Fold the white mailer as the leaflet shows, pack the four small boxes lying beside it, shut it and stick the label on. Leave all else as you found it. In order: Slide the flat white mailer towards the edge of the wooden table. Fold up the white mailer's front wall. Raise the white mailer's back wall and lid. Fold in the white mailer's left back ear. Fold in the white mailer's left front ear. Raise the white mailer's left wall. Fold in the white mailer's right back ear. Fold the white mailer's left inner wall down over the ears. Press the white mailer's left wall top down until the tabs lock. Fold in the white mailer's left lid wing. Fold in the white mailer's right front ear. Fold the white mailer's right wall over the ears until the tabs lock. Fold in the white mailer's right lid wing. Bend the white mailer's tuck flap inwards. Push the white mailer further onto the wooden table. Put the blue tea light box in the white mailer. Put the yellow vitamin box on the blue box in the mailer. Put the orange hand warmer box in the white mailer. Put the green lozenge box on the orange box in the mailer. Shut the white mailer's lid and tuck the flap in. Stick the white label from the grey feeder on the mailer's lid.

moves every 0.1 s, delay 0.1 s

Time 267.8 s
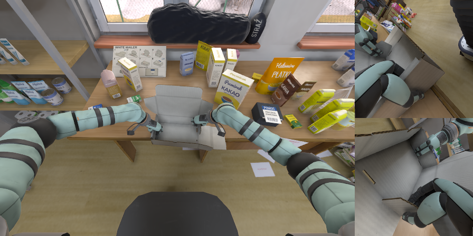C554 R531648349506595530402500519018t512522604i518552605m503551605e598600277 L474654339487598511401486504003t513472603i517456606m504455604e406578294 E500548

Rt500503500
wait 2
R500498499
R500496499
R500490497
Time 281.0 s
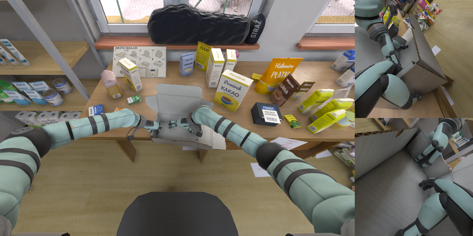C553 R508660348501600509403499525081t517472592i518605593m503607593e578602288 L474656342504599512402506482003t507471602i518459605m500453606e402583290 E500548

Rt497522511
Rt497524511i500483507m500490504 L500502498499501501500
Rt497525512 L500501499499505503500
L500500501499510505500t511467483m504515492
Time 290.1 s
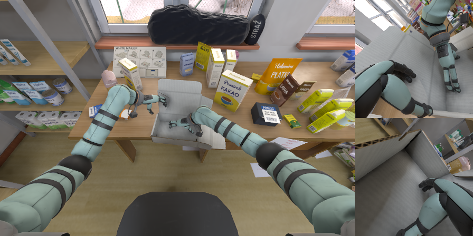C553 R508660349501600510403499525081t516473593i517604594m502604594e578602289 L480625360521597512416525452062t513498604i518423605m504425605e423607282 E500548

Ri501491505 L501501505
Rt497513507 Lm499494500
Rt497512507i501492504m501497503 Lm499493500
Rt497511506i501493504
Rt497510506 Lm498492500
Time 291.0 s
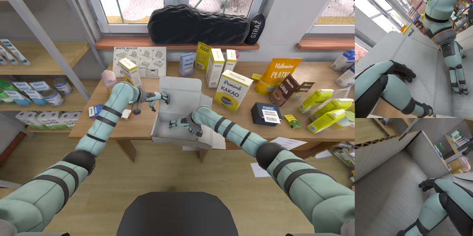C553 R508660349501600510403499525081t516473593i517604594m502604594e578602289 L482625363521597513416525452062t513498604i518423605m504424605e425606284 E500548

Rt497507504 L497500497
Rt497509505i501494503 L493500485m499493500
R502511501499499499500 L488501476
R502506500500499502500t497505503i501498502m501500502 L485501472m500499501
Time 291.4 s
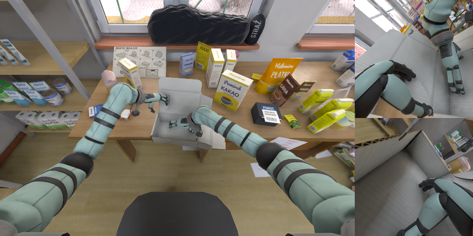C553 R508660349501600510403499525081t516473593i517604594m502604593e578602288 L480624359521597513416525452065t513498604i518423605m503419605e422607281 E500548

R503498500501498503500t497500500i501502499m501503500 L485501472m500502501
R503490500t497499499i501504497m501504499 L489502474m500503501e487509477
R502477499500499502500t498495495i500507494m500506495 L498502479m500504500
R500459498t499495495m500505496 L510503485m500504500
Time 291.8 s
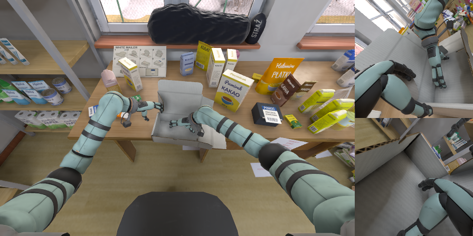C554 R509658348499600510403497524081t514473593i518605594m503606594e580601286 L475625346521597513416525451065t513498604i518423605m503419606e416611269 E500548

R506455494500500500500 L518505491500500501500m501503499
R519465488498500498500t499499499 L521507495500500503500
R531478482497500496500 L522510498501500506500t500505500i500495500m501496499
R539487478496501495500 L523512502502500509500t500510500i500490500m500490500
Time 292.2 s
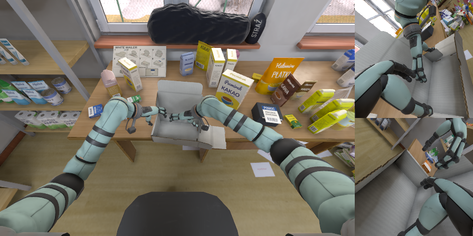C554 R513641345499600509403497524081t513469589i518610589m503611591e589596288 L481628342519597513416523451063t513498604i518423605m503423605e418613267 E500548

R544491475495501495500 L524513504502500511500t500510499m500490500
R546492475495501494500e535489482 L524514505503500512500i500494499e525500512
R546493474495501494500 L520517504503500511500e523501508
R546493474495501494500 L514523502502500507500e516502502
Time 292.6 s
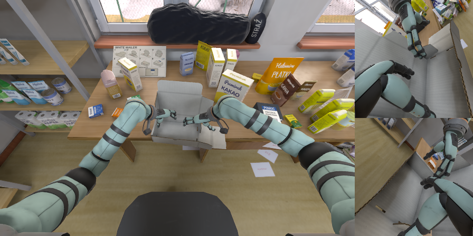C554 R531637335507600504404506526081t512469589i518610589m503611590e605591281 L491634344503599516413511452080t513508604i518413605m503413605e427614271 E500548

R541494472495501494500 L507529501501500504500e510504497
R531497467496498495500 L501533500e506505494
R520500460497495496500 L499532499e504505493
R508504453498493498500 L499526498e503504494
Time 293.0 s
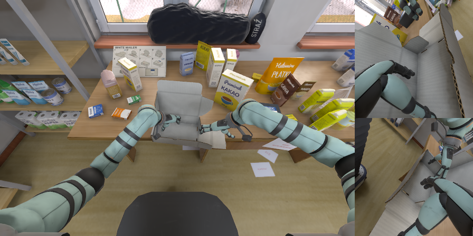C554 R549635322515599498404515525081t512469589i518610589m503611590e619584271 L494647345496598517412504452080t513509603i517415606m503412605e432615271 E500548

R500511457499492499500 L499520499500500501500
R499521472499494500500 L500516499498500504500
R500530488499496500500 L500512500497500505500
R500537501
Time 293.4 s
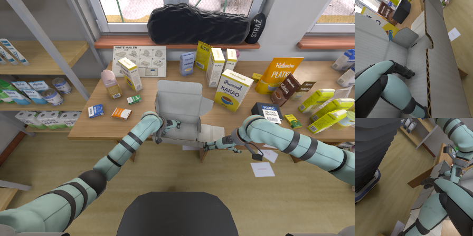C553 R551640306517599498403517515081t512469589i518610589m503611590e624584262 L495656346493598516412502452080t512510603i517415606m503412605e434616270 E500548

R504532511 Li502496499
R515515519 Lm501500501
R519501525 Lt502499501i502496499
R514496529 Li502496499
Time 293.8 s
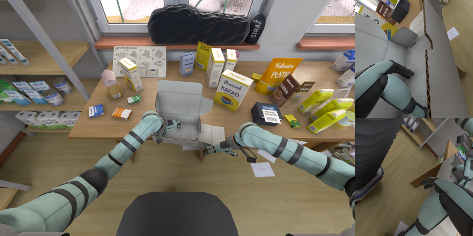C553 R555652310517598498402517513081t512469589i518610589m503611590e621590262 L495657346493598516412501452080t512510603i517414605m503412604e434616272 E500548

R505495532 Li503496499
R496496533 Lt502499500m501500502
R487497531
R479498526m499500500 L499509500
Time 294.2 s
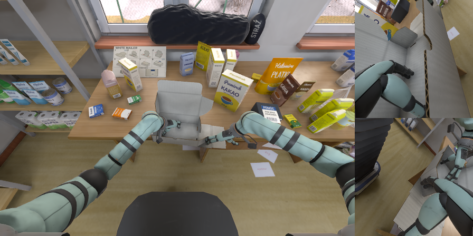C553 R557651323517598498402517512081t512469589i518610589m504611591e617589269 L495657346493598516412501452080t512509604i517413605m503411605e434616272 E500548

R473500519
R469501510m499500500 Li502497499m501500502
R469502502m499500500 Lt502497500
R472503496
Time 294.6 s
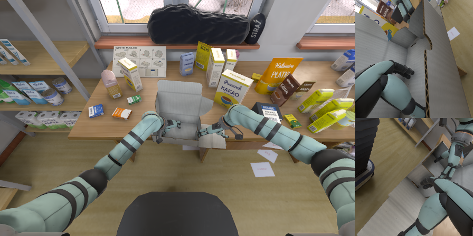C553 R546651331517598498402518513081t512469589i518610589m504610591e608592278 L495656346493598517412502452080t512510603i519412605m503412605e434616271 E500548

R476503491 Lt502496500
R481503487i501501500e493509497 Lt502497502i499500500m501501501
R489495491e497504498 Lt501486504i498510503m500506501
R499480503i501501500 Lt501472503i498520504m500511501
